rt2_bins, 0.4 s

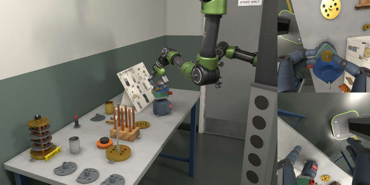R 368 -142 202, 0 0 -100, -98 18 0, 120, tips 0 -69 145, 12 68 147, -12 68 146. L 516 170 191, 0 0 -100, 94 33 0, 34, tips 0 28 131, 12 -23 131, -12 -22 130. Base. Camera -648 1112 646, 79 -54 -30, -57 -82 -3

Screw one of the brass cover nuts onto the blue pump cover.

0 128 128 128 128 128 128 12 128 128 128 128 128 128 128 128 128 120 123 130 128 128 128 78 128 150 142 128 111 141 128 111 140 128 128 128
